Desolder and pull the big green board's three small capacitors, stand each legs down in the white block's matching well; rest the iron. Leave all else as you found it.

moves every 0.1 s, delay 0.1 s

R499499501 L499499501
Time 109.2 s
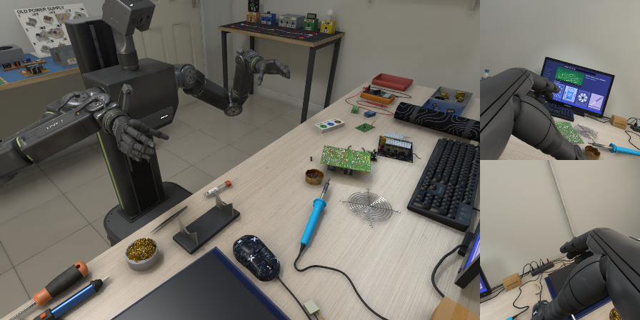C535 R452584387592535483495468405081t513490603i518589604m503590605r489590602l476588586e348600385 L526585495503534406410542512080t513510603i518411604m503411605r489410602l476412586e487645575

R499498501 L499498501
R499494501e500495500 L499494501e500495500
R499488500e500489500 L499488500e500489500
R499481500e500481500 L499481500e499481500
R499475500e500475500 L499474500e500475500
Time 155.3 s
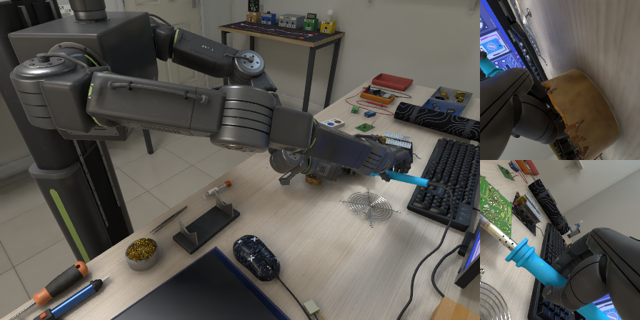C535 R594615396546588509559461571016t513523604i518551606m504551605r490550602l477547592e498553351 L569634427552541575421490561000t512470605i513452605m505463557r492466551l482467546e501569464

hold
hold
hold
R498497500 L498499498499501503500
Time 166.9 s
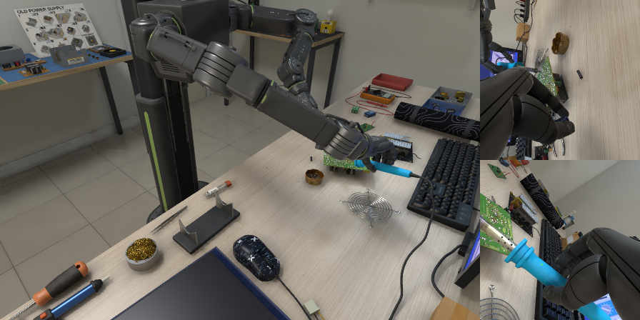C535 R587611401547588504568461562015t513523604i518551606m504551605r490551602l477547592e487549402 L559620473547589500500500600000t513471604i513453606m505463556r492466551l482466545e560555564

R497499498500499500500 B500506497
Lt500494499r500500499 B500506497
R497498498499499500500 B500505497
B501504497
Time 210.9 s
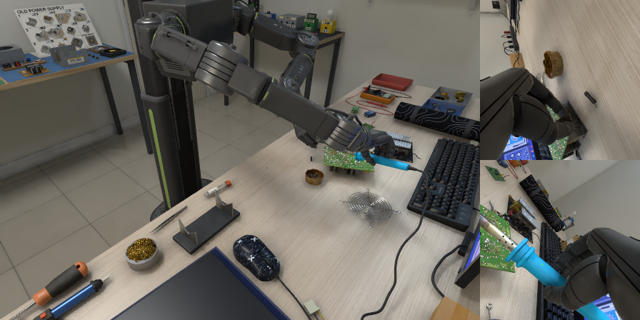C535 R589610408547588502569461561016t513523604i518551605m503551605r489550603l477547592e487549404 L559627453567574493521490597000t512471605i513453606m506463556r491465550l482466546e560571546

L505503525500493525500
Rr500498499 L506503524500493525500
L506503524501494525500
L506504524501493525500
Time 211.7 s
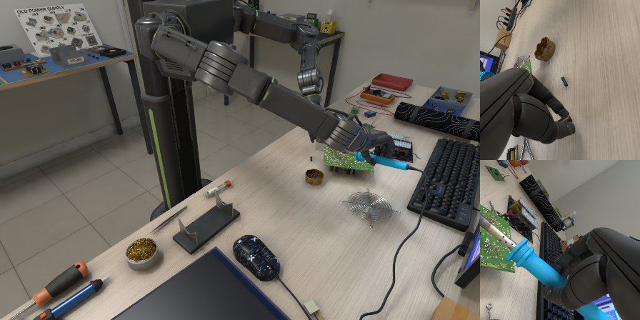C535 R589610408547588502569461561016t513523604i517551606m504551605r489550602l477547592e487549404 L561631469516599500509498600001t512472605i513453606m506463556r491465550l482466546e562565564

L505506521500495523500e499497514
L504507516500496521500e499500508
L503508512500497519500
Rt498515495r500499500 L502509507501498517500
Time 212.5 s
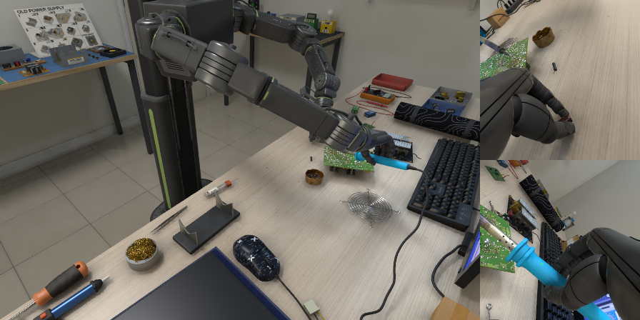C535 R589610408547588502569461561015t513523604i517552606m504551606r489550602l477547592e487549404 L562635477476597501502499600001t512472605i513453606m506463556r491465550l482466546e560568568

L499502501t500501500i500499500
Lt500502500i500499500
Lt500503500i500499500
Lt500504500i500498500
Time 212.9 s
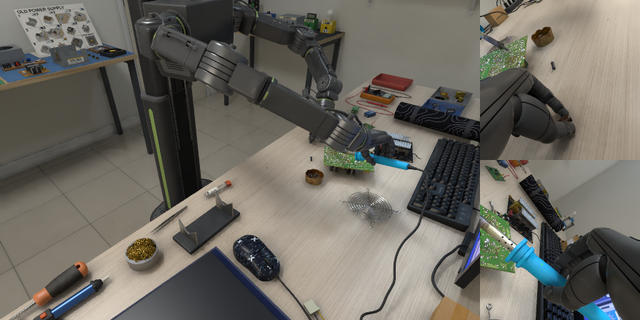C535 R588610408547588502569461561016t513523604i518551606m504551606r490550602l477547592e487549404 L562636477472596501502500600002t513472605i513451606m506463556r491465550l482466546e560569567

Lt500506500i499494499m500500501r500500501l500500501
Lm500501503r500500502
Lt500504500i499494499
Li500499500m500501503r500500502l500500501
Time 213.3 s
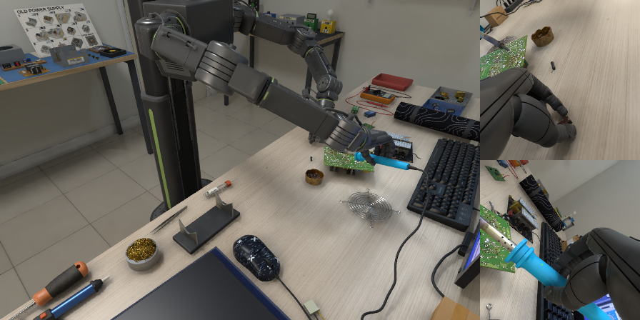C535 R589610408547588502569461561016t513523604i518551606m504551606r490550602l477547592e487549404 L562636477472596501502500600007t513475605i513447605m506464557r491465551l482466547e560569567

Lm500500502l500500501
Lm500500502r500500502l500500501
Lt499500500m500499502r500501503l501501503
Lt500495499i500505499r500501502l501501502
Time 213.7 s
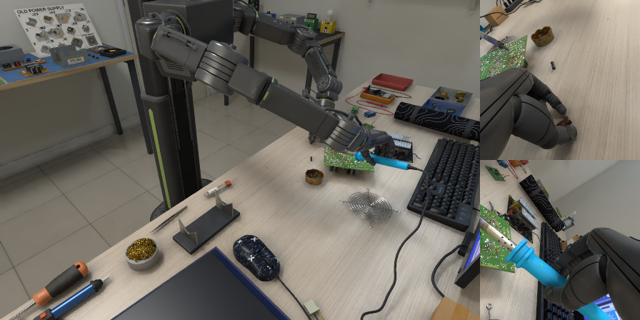C535 R589610408547588502569461561016t513523604i518551606m504551606r490550602l477547592e487549404 L562637477472596501502500600008t513476605i513446605m506464561r491465553l481466548e560569567

Lm500499499r500500499l501501500
R499499501 Lt500495499m500500498l500500498
Lt500501500i500498500m500500501r500500501l500500501
Ll500500501
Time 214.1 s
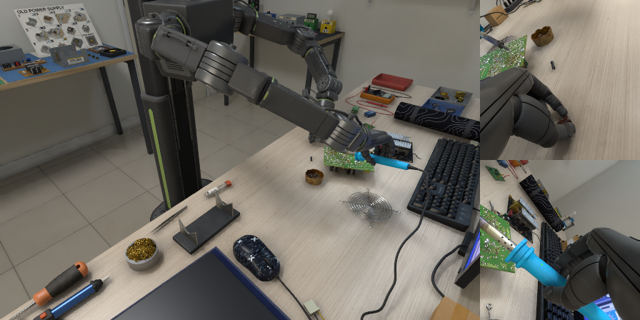C535 R589610408547588502569461561016t513523604i518551606m504551606r490550602l477547592e487549404 L562637477472596501502500600003t513472604i513450605m506463561r491466554l482467549e560569567

hold
hold
hold
hold
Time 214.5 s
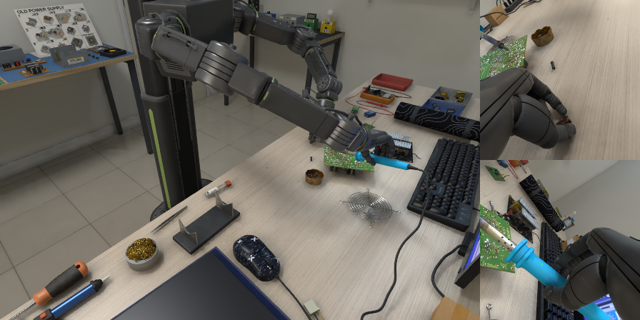C535 R589611408547588502569461561016t513523604i518551606m504551606r490550602l477547592e487549404 L562637477472596501502500600006t513474604i513448605m506464562r491466556l482467550e560569567

hold
hold
hold
Rt500515496r500498499 L499499501500500496500
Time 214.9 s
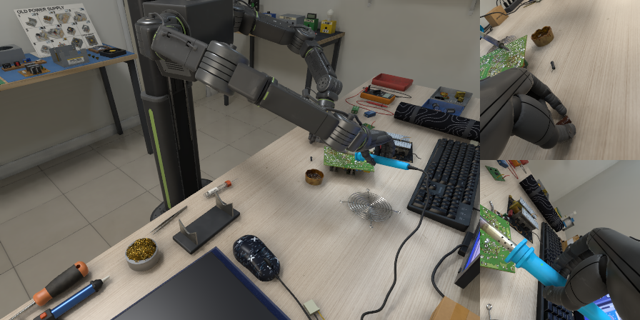C535 R589611408547588502569461561016t513523604i518551606m504551606r490550602l477547592e487549404 L562637477472596501502500600006t513474604i513447605m506464563r491466556l482467550e560569567

L498499501500500492500
L497499501500500486500
L496500501500500481500
L495499500499500478500
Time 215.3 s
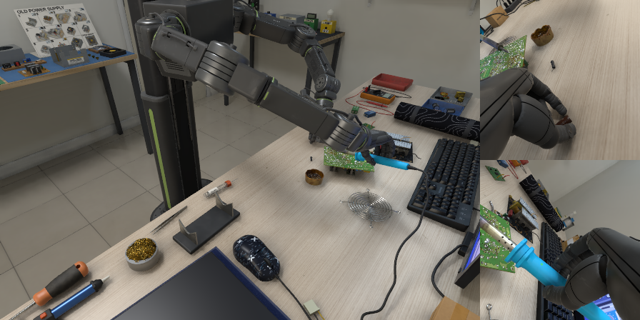C535 R589611408547588502569461561016t513523604i518551606m504551606r490550602l477547592e487549404 L562637477479598501502499600006t513474604i513447605m506464563r491466556l482467550e560568568

L494499500499500477500
L494500500499500476500i499499501
L494500500499501476500
L495501500499500475500
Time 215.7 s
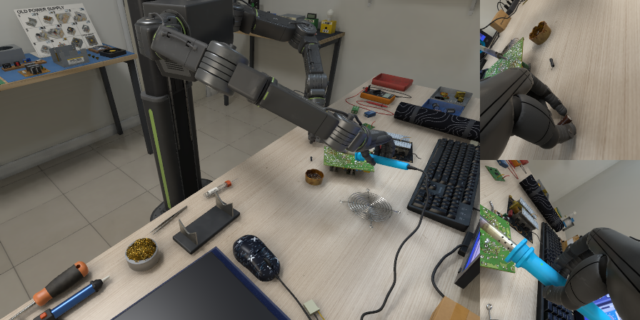C535 R589610408547588502569461561016t513523604i518551606m504551606r490550602l477547592e487549405 L562637477507600501502499600006t513474604i513448605m506464562r491466556l482467550e561566569

L496501501499500475500
L496502501499500475500i499497501e494517499
L496502500499500476500
L496503500499500476500
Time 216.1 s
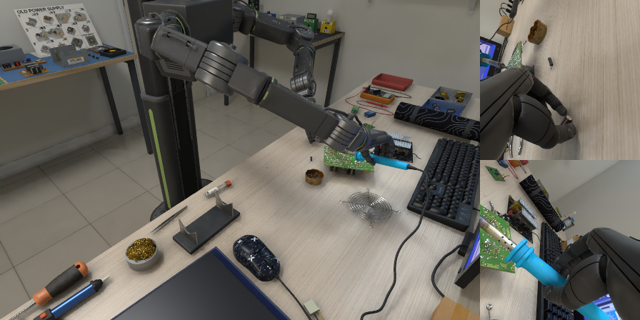C535 R589610408547588502569461561016t513523604i518551606m504551606r490550602l477547592e487549405 L561636477530595500502500600006t513474604i513448605m506464563r491466556l482467550e559570570

L496503500500500476500
L496503501500500475500i500498500
L496503501500500475500
L496504501500500475500
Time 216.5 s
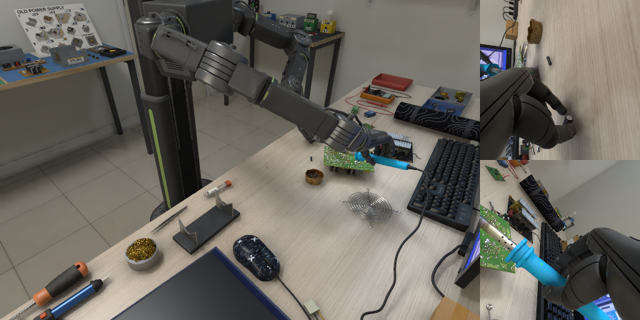C535 R589611408547588502569461561016t513523604i518551606m504551606r490550602l477547592e487549405 L561637477554584499502500600006t513474604i513446606m506464563r491466556l482467550e557576569

L496503501500500476500
L497503501500500479500
L498502501500500483500i500500499
hold
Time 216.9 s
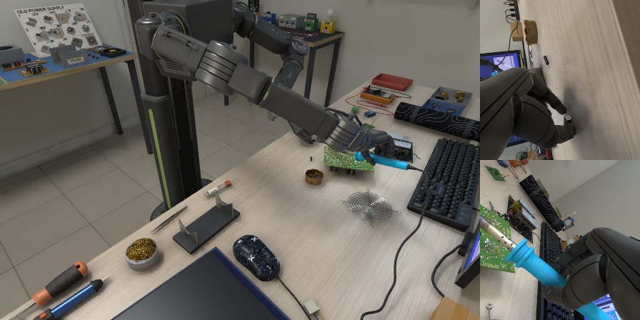C535 R589611408547588502569461561016t513523604i518551606m504551606r490550602l477547592e487549405 L561637477574568499502500600007t513474604i513446606m506464563r491466556l482467550e554582567

Li500501500
hold
L499500500500500499500
hold
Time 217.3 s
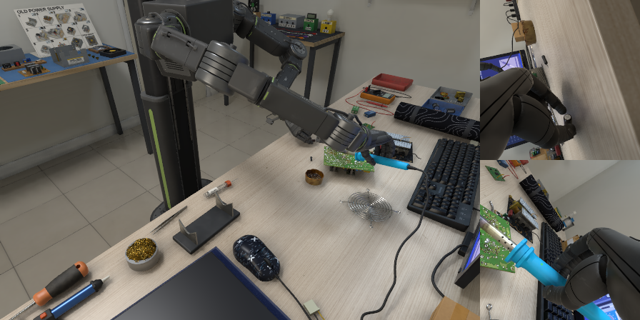C535 R589611408547588502569461561016t513523604i518551606m504551606r490550602l477547592e487549405 L561637477579561499502500600007t513474604i513446606m506464563r491466556l482467550e553584566

hold
L499500501500496500500e500501494
L499500501500491500500e499504489
L500500500500488500500
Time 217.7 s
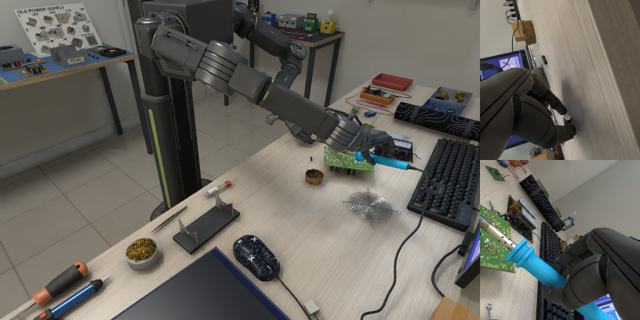C535 R589610408547588502569461561016t513523604i518551606m504551606r490550602l477547592e487549405 L561637477580560499501500600006t513474604i513446606m506464563r491466556l482467550e553585566

Ri499491497r500499500 L500500500499487500500
L500500500500490499500t500500501
L500500501500494499500i500501500
Li500501499
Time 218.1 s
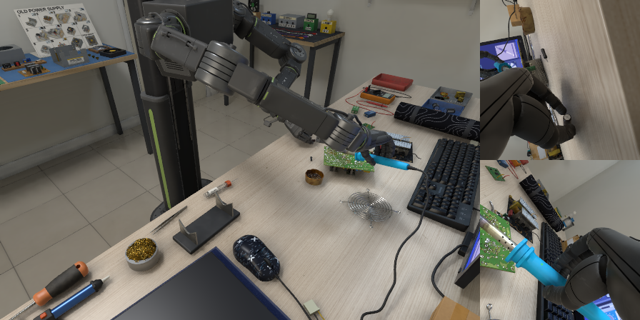C535 R589611408547588502569461561016t513523604i517551606m504551606r490551603l477547592e487549405 L561637477579560509489500599007t512474604i513446606m506464563r491466556l482467550e552587562

Lt500498500i500504499
Lt501494500i501506500
Li500504501
Lt501494500i501505500
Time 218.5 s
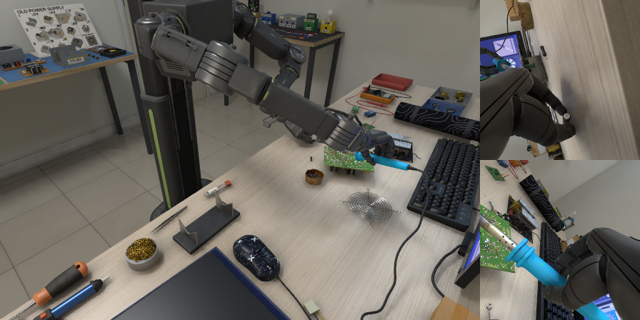C535 R589610408547588502569461561016t513523604i517551606m504551606r490551603l477547592e487549405 L561637477579560511486500599002t512471605i513449606m506464563r491466556l482467550e552587561

Lt500494499i501507499
Lt500495498i501507498m500500499r500500499
Lt500494498i501508497m500500497r500500497l500500498
Lt501495498
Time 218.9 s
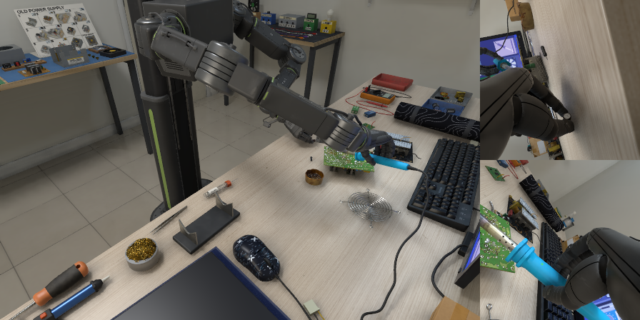C535 R589610408547588502569461561016t513523604i517551606m504551606r490551603l477547592e487549405 L561637477579560511486500599000t512469605i513450606m506464562r491466556l482467550e552587561

Lm500500497
Lm500500497r500500498l501500498
hold
hold
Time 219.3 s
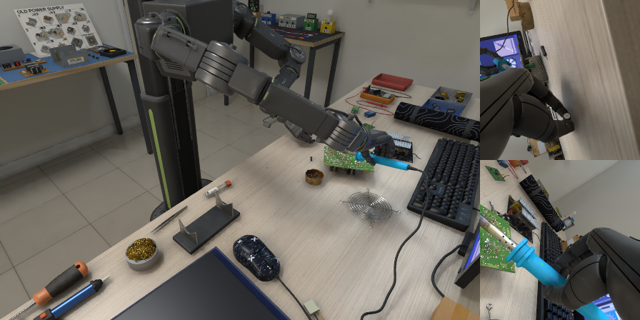C535 R589611408547588502569461561016t513523604i517551606m504551606r490551603l477547592e487549405 L561637477579560511486500599000t513469605i513451606m506463559r492466553l482467548e552587561

L499495501498499503500
L500489501497498506500m500500499r500499499l500499499
L501480501494496510500i501506499
L502474501492494513500
